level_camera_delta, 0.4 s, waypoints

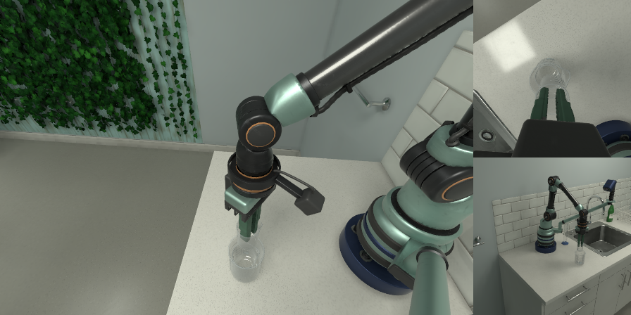R 23 356 196, 0 100 0, 64 0 77, 11. Camera 1424, 0 66 75, 100 0 0

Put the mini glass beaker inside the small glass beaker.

R495501492500501501504
